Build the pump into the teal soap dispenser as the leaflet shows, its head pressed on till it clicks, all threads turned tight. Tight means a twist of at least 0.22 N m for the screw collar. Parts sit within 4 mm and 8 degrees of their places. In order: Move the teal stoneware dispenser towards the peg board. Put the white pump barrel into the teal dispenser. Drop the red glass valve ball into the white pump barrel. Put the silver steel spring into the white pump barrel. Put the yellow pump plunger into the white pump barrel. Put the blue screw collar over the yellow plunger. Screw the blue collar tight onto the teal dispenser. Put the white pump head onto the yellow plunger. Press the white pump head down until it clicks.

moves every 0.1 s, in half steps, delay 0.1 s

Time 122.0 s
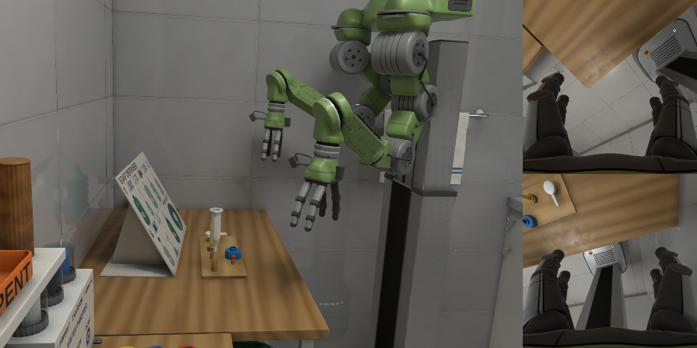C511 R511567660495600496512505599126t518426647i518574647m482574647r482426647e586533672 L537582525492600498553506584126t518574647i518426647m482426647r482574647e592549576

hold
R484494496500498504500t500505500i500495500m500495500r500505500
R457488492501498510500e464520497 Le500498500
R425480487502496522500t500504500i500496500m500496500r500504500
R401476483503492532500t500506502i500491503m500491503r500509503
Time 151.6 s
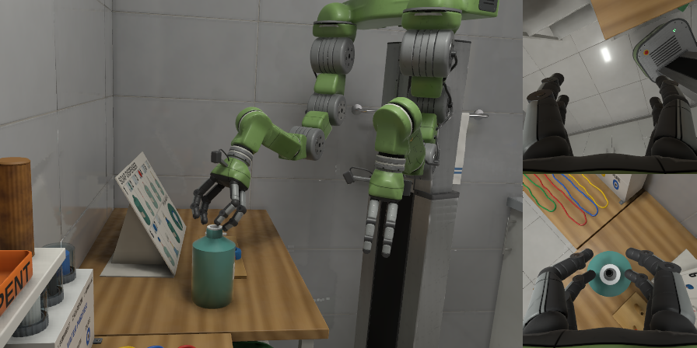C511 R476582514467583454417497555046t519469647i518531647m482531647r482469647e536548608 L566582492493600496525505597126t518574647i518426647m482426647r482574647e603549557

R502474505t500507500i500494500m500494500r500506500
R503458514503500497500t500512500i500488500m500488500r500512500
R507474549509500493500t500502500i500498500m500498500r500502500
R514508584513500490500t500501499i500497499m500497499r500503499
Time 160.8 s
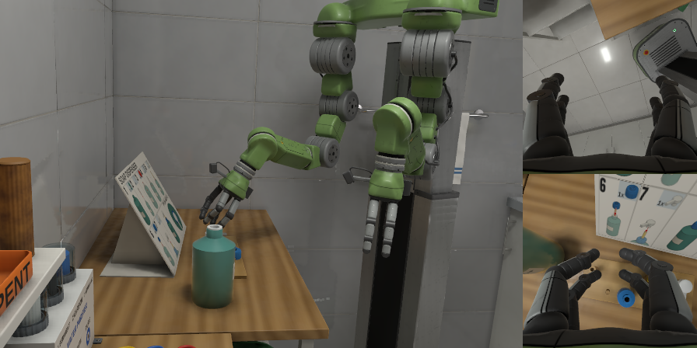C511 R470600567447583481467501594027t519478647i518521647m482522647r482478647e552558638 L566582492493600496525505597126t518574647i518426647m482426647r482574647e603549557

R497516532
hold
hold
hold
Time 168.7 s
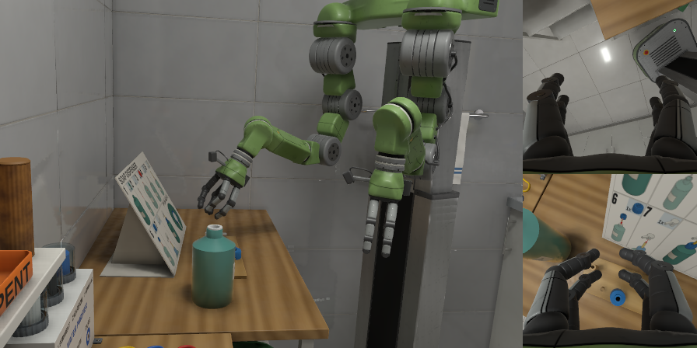C511 R469592569452583471450501586027t519478646i518522647m482521647r482479647e552557638 L566582492493600496525505597126t518574647i518426647m482426647r482574647e603549557

R488542608501516503500
R491532587
R495524563500506500500
R496512533
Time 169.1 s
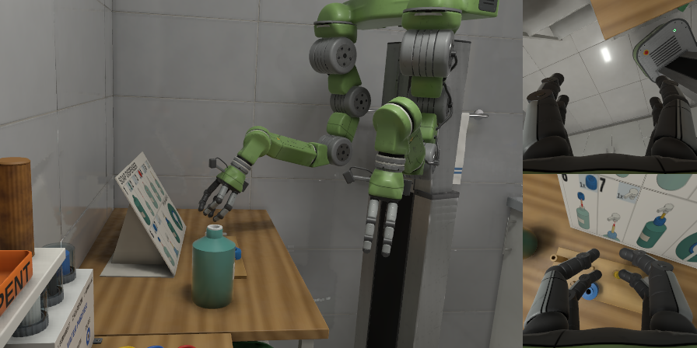C511 R467600589449582475457501590027t519478646i518522647m482521647r482479647e563558646 L566582492493600496525506597126t518574647i518426647m482426647r482574647e603549557

hold
hold
hold
hold
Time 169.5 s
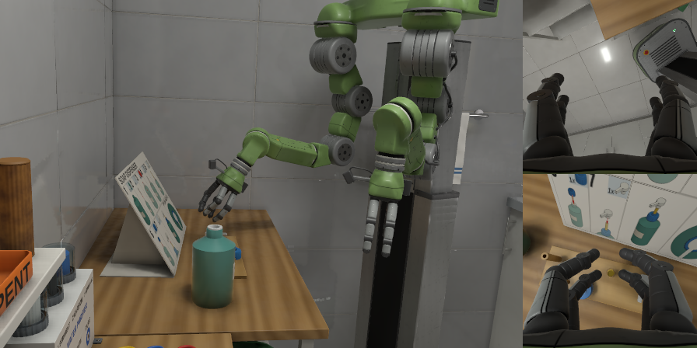C511 R466601592448582476458501591027t519478646i518522647m482521647r482479647e565557646 L566582492493600496525506597126t518574647i518426647m482426647r482574647e603549557

hold
hold
R502518501
R502538501t500502500i500497500m500497500r500503500
R502542501t500508500i500491500m500492500r500508500
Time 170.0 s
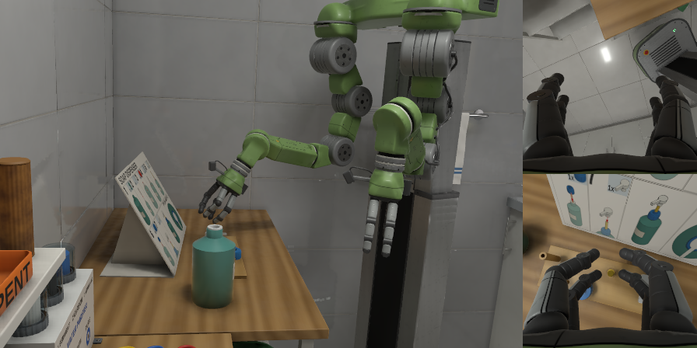C511 R467604592448582476458501591027t519478646i518522647m482521647r482479647e565558647 L566582492493600496525506597126t518574647i518426647m482426647r482574647e603549557

R500534500t500504500i500497500m500497500r500503500
R500518500t500504499i500493498m500493498r500507498
Rt500502500i500497500m500498500r500502500
R501500503t500504500i500495500m500496500r500504500
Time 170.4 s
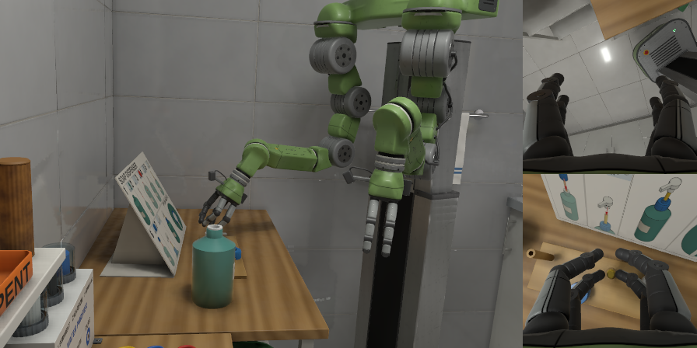C511 R466610592448582476458501591015t519484646i518515646m482515646r482485646e565559647 L566582492493600496525506597126t518574647i518426647m482426647r482574647e603549557

Rm500497501r500503501
Rt499500500i500499500m500499500r500501500
Rt500503498i500493497m500494497r500506497
Rt500508496i500488494m500488494r500512494
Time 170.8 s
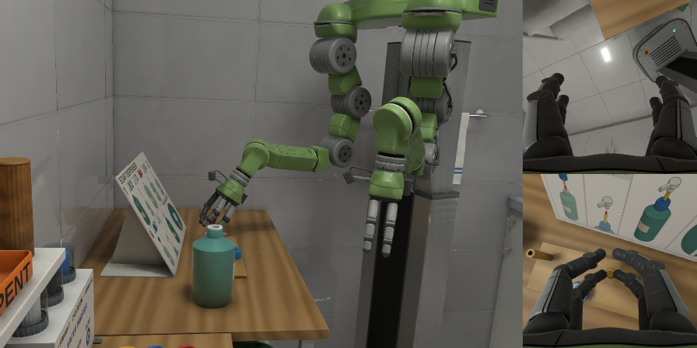C511 R466610592448582476458501591009t518487646i518512646m482513647r482487647e565559647 L566582492493600496525506597126t518574647i518426647m482426647r482574647e603549557

Rt500510496i500485493m500484493r500516493
Rm500485494r500515494
Rt500502500i500497499m500491497r500509497
R502496501t500497501i500504502m500498499r500502499
R502478501t500497501i500504502
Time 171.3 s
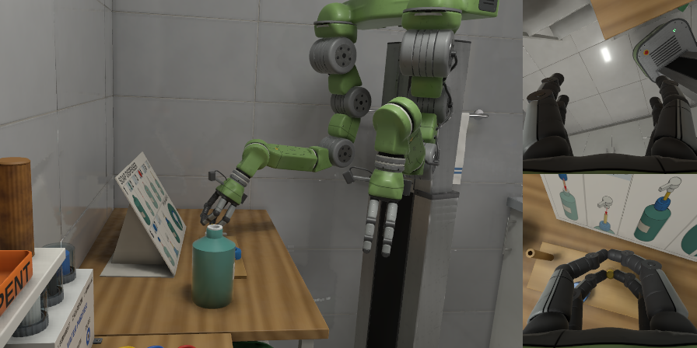C511 R466610592448582476458501591000t518492644i518504643m482512646r482488646e565559647 L566582492493600496525506597126t518574647i518426647m482426647r482574647e603549557

R503454499m500497499r500503499
R506428492500498500500t500503499i500496498m500491497r500509497
R512410477500494500500t500508497i500489495m500485494r500515494
R527418448500490500500
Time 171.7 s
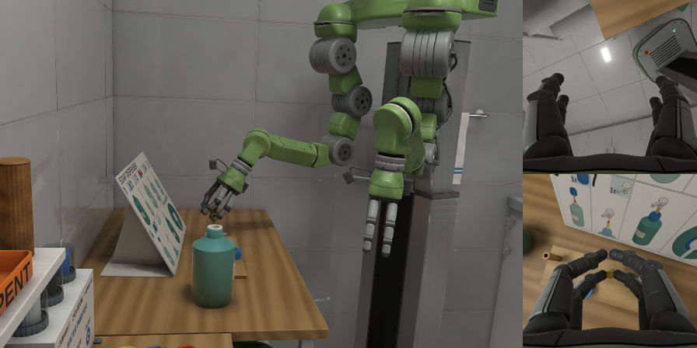C511 R467599591448582475458501591000t518491645i518506644m482512646r482488646e565558647 L566582492493600496525506597126t518574647i518426647m482426647r482574647e603549557

R540434417500486500500t500503499i500496498m500489496r500511496
R544448399500484500500t500497501i500504501m500497499r500502499
R541452391500482500500t500496501i500504502
R532456390500480500500t500498501i500503501m500497499r500503499
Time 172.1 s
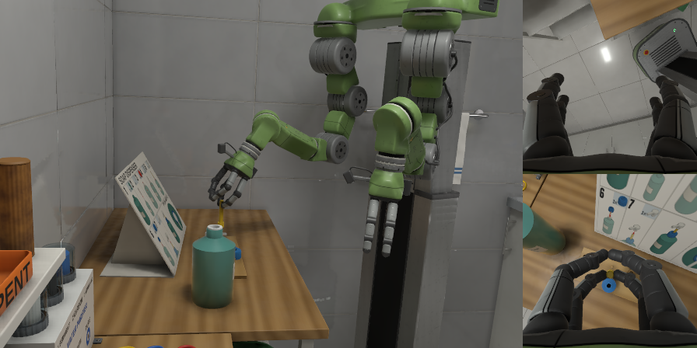C511 R475585573451582471449500586000t518491645i518506644m482512646r482488646e559556645 L566582492493600496525506597126t518574647i518426647m482426647r482574647e603549557

R527454387498478499500t500503499i500496499m500491497r500509497
R518454388498478499500t500508497i500489495m500485494r500515494
R510452387498478499500
R501452387498480499500t500503499i500496498m500490496r500511496
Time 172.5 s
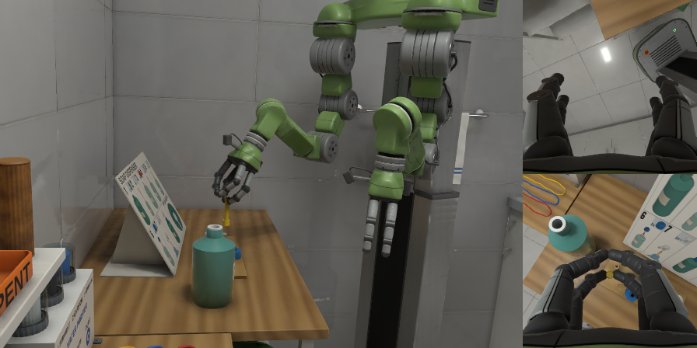C511 R480576549456582464437500577000t518492644i518504643m482511646r482488646e550554633 L566582492493600496525506597126t518574647i518426647m482426647r482574647e603549557

R495452387498482499500t500497501i500504501m500498499r500503499
R487454390500484500500t500496501
R482458396500486500500t500498501i500503501
R482464416498490499500t500503498i500496498m500491496r500509496
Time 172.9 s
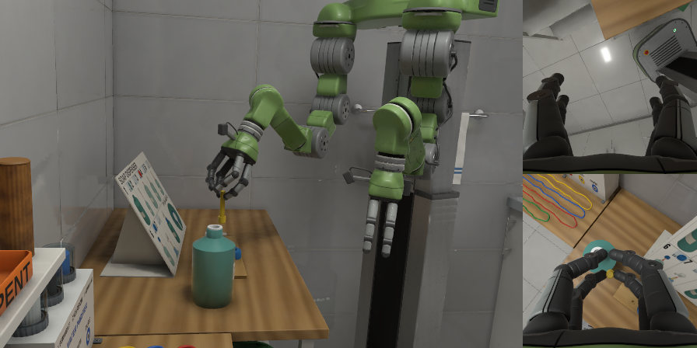C511 R478567525461582459428500569002t518489645i518507644m482512646r482488646e540548615 L566582492493600496525506597126t518574647i518426647m482426647r482574647e603549557

R486474442497494501500t500508496i500489495m500485493r500515493
R492484473
R498494495t500503499i500496498m500489496r500510496
R500498504498500499500t500497502i500504502m500497500r500502500
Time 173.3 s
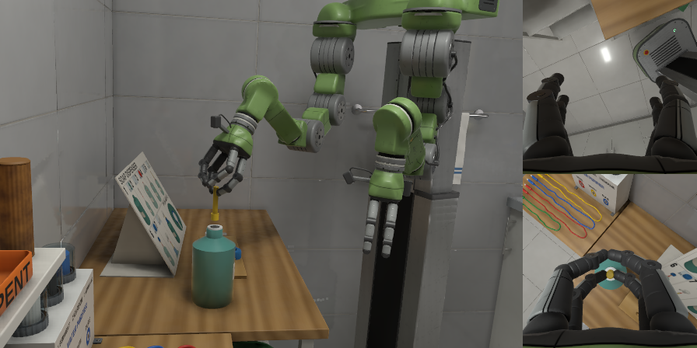C511 R476563514462582457425500566000t518492644i518504643m482511645r482489645e534541603 L566582491493600496525505597126t518574647i518426647m482426647r482574647e603549557

Ri500505502m500497499
Rt500498501i500503502m500497499r500503499
Rt500503498i500496498m500491496r500509496
Rt500508496i500489495m500485493r500515493
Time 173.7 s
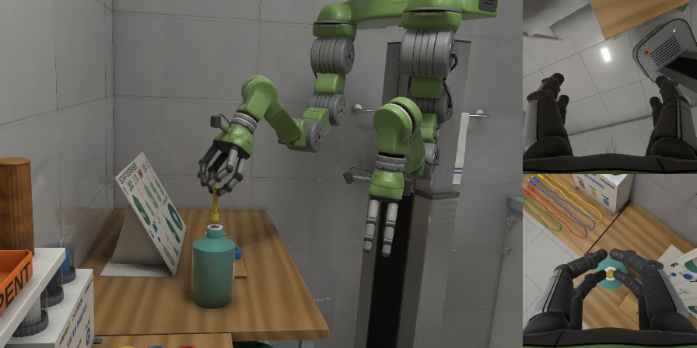C511 R476563514462582457425500566002t518489645i518508645m482512646r482488646e534541603 L566582492493600496525506597126t518574647i518426647m482426647r482574647e603549557

Rr500515493
Rt500503499i500496498m500489496r500511496
Rt500497501i500504501m500498499r500503499
R500502504t500496501i500504501
R499514506t500497501i500503501m500497499r500503499
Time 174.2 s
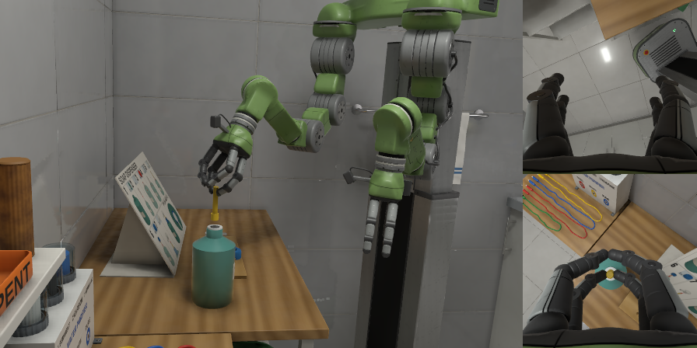C511 R476563514462582457425500566000t518491644i518506644m482512646r482488646e534541603 L566582492493600496525506597126t518574647i518426647m482426647r482574647e603549557

R498526510t500503500i500496499m500491497r500509497
R499532508t500508497i500489496m500485494r500514494
R500532504t500508497r500515494
R503534503t500503499i500496498m500489496r500510496
